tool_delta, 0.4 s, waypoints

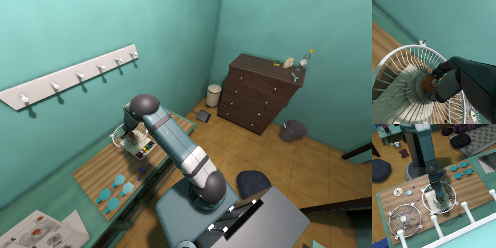R -412 756 533, 1 100 1, -76 0 65, 38, tips 9 21 124, 23 73 126, 4 74 125. Base. Camera 1666, 0 77 64, 100 0 0

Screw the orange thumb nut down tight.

R500500488500498498513t501491500i499509500m500509500 B500500500
